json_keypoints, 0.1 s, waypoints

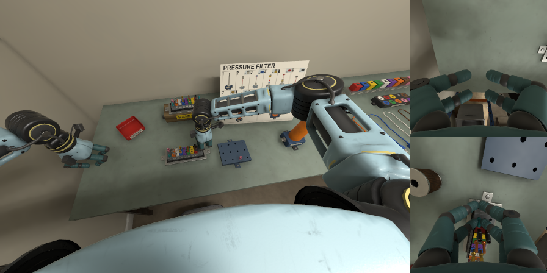R 425 -61 56, 0 0 -100, -99 -17 0, 0, tips 19 -7 130, 19 7 130, -19 10 130, -19 -9 131. L 382 351 137, 0 0 -100, 0 -100 0, 20, tips 19 18 109, 19 -18 109, -19 -18 109, -19 18 109. Base. Head -11 58. Camera 120 -11 623, 52 -10 -85, -19 -98 0
{"right": {"points": [425.9, -61.5, 176.3, 435.3, -59.5, 56.3, 415.6, -62.9, 56.3], "thumb": [18.6, -7.0, 130.3], "index": [18.6, 6.6, 130.1], "middle": [-18.6, 9.9, 130.3], "ring": [-18.6, -8.8, 130.5]}, "left": {"points": [381.9, 350.7, 256.6, 381.9, 331.0, 136.6, 381.8, 370.8, 136.6], "thumb": [18.6, 17.9, 109.2], "index": [18.6, -18.1, 109.1], "middle": [-18.6, -17.9, 108.6], "ring": [-18.6, 17.5, 108.6]}, "base": [0.0, 0.0, 0.000], "head": [-0.190, 1.016]}

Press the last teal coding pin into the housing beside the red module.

{"right": {"points": [425.7, -61.1, 168.4, 434.9, -59.8, 48.3, 415.2, -63.2, 48.5], "thumb": [18.6, -5.6, 129.3], "index": [18.6, 4.3, 128.4], "middle": [-18.6, 5.2, 128.8], "ring": [-18.6, -3.2, 128.1]}, "left": {"points": [382.0, 351.3, 256.4, 382.3, 331.1, 136.5, 382.5, 370.8, 136.4], "thumb": [18.6, 17.9, 109.3], "index": [18.6, -18.5, 109.2], "middle": [-18.6, -18.1, 108.7], "ring": [-18.6, 17.5, 108.1]}, "base": [0.2, 0.0, 0.000]}
